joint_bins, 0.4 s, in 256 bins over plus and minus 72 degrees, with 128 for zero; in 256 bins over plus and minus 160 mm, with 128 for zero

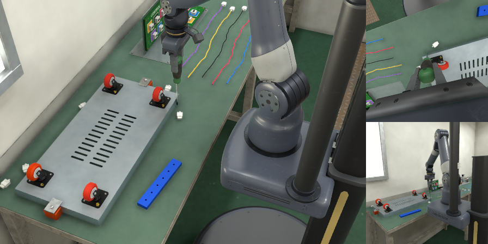R joints 20 26 102 0 52 -20, 414 -130 143, -1 0 -100, 0 100 0, 31. Torso joints 582. Base. Camera -57 944 1049, 27 -66 -70, -92 -39 0

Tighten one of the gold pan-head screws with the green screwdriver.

128 128 128 127 128 128 49 128 128 128 128
